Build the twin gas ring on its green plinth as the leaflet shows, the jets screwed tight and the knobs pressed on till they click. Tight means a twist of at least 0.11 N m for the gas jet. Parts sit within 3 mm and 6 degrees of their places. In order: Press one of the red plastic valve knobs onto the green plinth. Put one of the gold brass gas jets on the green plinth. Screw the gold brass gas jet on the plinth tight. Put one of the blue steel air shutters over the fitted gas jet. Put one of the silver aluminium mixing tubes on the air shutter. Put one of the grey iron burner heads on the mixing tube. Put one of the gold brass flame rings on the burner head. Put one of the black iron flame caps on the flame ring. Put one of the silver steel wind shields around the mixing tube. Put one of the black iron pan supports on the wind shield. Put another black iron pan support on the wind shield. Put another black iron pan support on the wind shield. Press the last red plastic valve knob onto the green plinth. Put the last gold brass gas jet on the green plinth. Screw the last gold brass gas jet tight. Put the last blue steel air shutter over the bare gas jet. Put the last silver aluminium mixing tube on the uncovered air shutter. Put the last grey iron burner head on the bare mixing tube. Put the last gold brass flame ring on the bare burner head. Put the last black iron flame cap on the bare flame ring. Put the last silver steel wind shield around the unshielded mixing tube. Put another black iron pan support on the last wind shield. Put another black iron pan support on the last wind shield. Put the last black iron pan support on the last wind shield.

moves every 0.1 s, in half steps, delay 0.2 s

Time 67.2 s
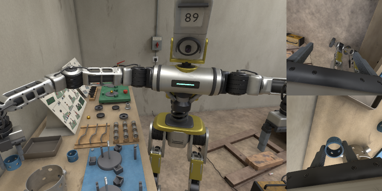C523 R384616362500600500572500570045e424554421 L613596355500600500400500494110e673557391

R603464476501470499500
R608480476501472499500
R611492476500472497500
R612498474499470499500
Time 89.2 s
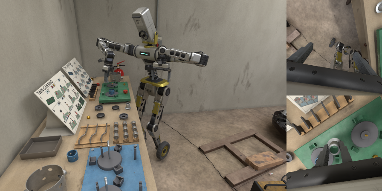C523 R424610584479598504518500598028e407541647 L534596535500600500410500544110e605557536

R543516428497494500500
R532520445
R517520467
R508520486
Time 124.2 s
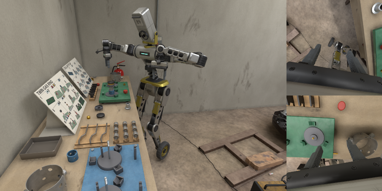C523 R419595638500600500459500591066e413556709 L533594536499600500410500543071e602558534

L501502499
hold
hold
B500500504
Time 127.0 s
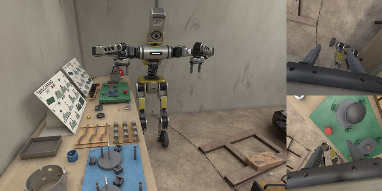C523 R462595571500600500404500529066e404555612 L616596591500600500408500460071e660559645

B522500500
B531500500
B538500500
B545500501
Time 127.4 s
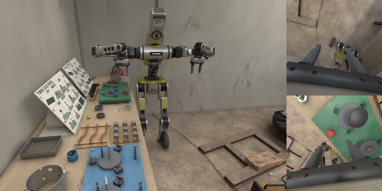C523 R462595566500600500404500529066e405555607 L616595586500600500408500460071e661559639

B550500500
B556500500
B561500500
B565500500
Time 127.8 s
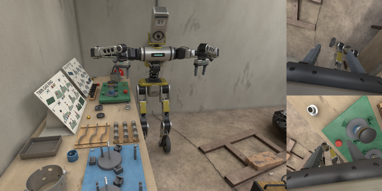C523 R464595550500600500404500529066e407555588 L618595571500600500408500460071e663559621

B568500500
B570500500
B571500500
B572500500
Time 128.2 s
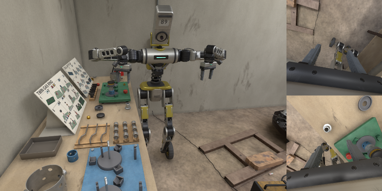C523 R468595520500600500404500529066e411555561 L622596540500600500408500460071e667559594

B572500500
B570500500
B567500500
B564500500
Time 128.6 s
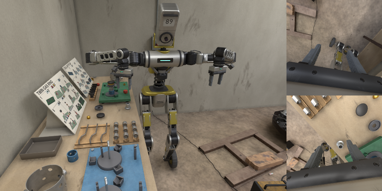C523 R472595489500600500404500529066e415555530 L626596509500600500408500460071e671559563

B560500500
B556500500
B550500500
B544500501
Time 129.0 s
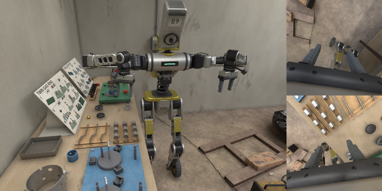C523 R476595461500600500404500529066e419555502 L630596482500600500408500460071e675559535

B537500501
B529500500
B522500499
B514500500
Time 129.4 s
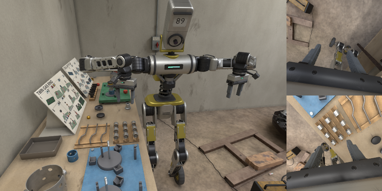C523 R479595442500600500404500528066e421555483 L632596462500600500408500460071e677559516

B507500500
B506500492
B515500477
R499502499 B527499460
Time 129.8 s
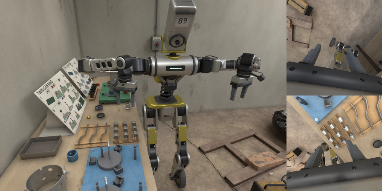C523 R480595435500600500404500529066e422555476 L633596455500600500408500460071e678559509

L498502493 B538498446
R497502497 B545498436
L497500497 B547498433
B545497435
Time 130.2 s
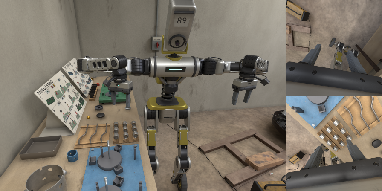C523 R472595433500600500408500539066e419556480 L627596437500600500405500470071e677559485

B539497443
L500498503 B531498454
B520500470
B508500487
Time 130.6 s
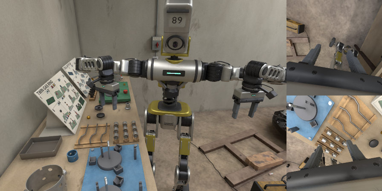C523 R459595429500600500416500554066e415556486 L613596406500600500401500487071e669559441

R504498501 L504500504
hold
hold
hold
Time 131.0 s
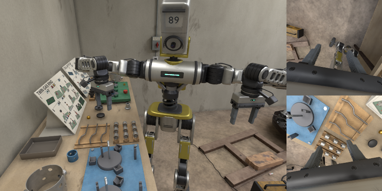C523 R454595429500600500420500560066e414556488 L605596395500600500400500494071e665559430

hold
hold
R493504487500502500460
R485508469500506500460
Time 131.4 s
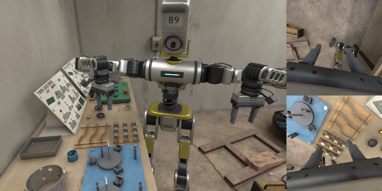C523 R454595429500600500420500560066e414555488 L605596396500600500400500494071e666559430

R475512451500516500460
R467514436500526500500
R460518423500534500500
R455520414499542501472
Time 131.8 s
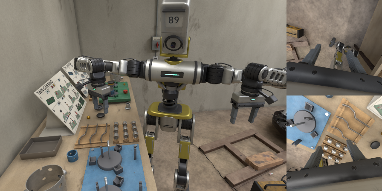C523 R450597422500600500425500567065e414555484 L605596395500600500400500494071e666559430

R454522409499546501500
R454522409499546501500e511486439
R454522409499546501500e515488435
R452520408497546500500e519488433
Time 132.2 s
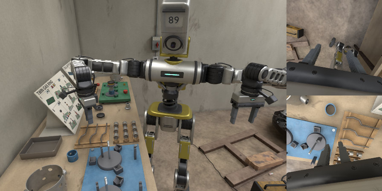C523 R440602403500600501449499586023e415552472 L605596395500600500400500494071e666559430

R452522408497544500500
R454524409499544501500
R455526414499544501500
R458528419499542501500
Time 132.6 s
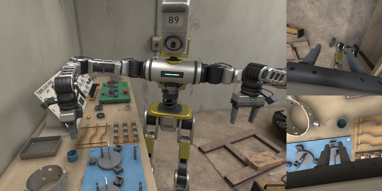C523 R430607384500600500480500598023e419550457 L605596395500600500400500494071e666559430

R466528432499532501500
R474528446499524501500
R482524464497514500500
R490522479497506500500
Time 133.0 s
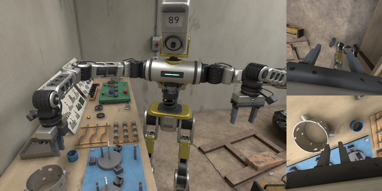C523 R422613368500600501507499600023e427553441 L605596395500600500400500494071e666559430

hold
R500504497
hold
hold
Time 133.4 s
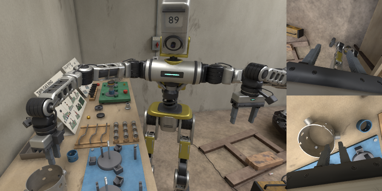C523 R420616364500600500512500599023e431556435 L605596395500600500400500494071e666559430

R492508503
R486518506
R489532506
R494542503
R499542501
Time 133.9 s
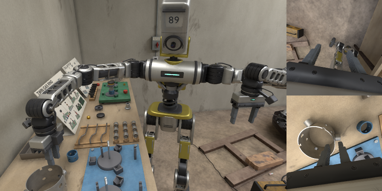C523 R419618365500600500512500599023e431557436 L605596395500600500400500494071e666559430

R500536500
R501526499
R500518500
R500508500
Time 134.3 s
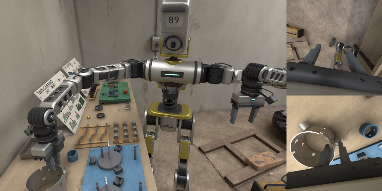C523 R418627365500600500512500599023e431560436 L605596395500600500400500494071e666559430

R500504500
hold
R500500500500500500477
hold
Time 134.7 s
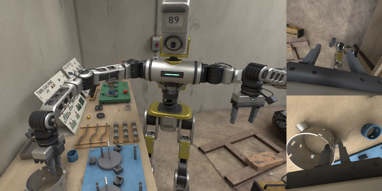C523 R418629365500600500512500599023e431562435 L605596395500600500400500494071e666559430

hold
hold
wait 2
R500486500
R500468500
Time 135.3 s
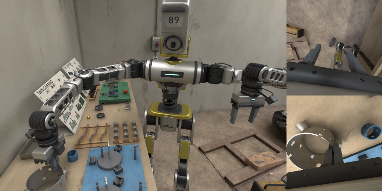C523 R418629365500600500512500599002e431562435 L605596395500600500400500494071e666559430

R503442500500498500500
R509422505499490501500
R525412518497476500500
R539410531499464499500
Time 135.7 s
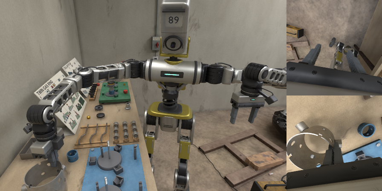C523 R418621366500600501510499599002e431559436 L605596395500600500400500494071e666559430

R552418541499458499500e474456547
R562428548500456500500
R568436553500454500500
R572442557499454499500
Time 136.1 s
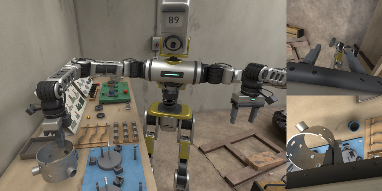C523 R427603373500600500484500599002e426550444 L605596395500600500400500494071e666559430

R575448560499456499500
R578452560501456499500
R578454560501454499500
R578456560500454497500
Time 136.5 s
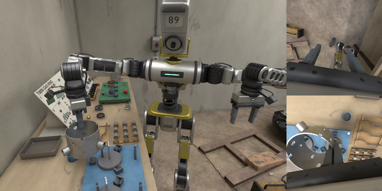C523 R443592385499600499452500588002e422545453 L605596395500600500400500494071e666559430

R577460559500456497500
R574466559501460499500e502482510
R565474551500468500500e502482507
R555484541499476499500e503488503
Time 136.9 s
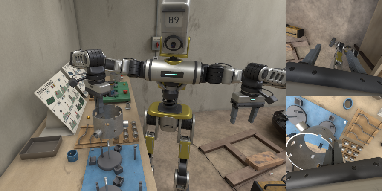C523 R459583398500600500426500567002e421543457 L605596395500600500400500494071e666559430

R539496529500486497500
R525506518
R512506508500498497500
hold
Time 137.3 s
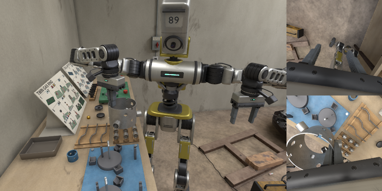C523 R469581406499600500417500555002e421540458 L605596395500600500400500494071e666559430

hold
hold
B497500497
B490500489
R501498501 B479500476
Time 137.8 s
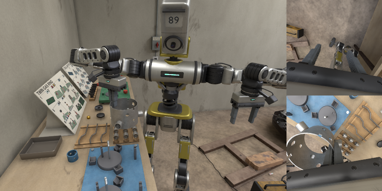C523 R470582406500600500416500555002e421540458 L605596395500600500400500494071e666559430

B468501463
R500496506 L499498504 B458502452
B450503442
R500496503 L500500500 B443503434
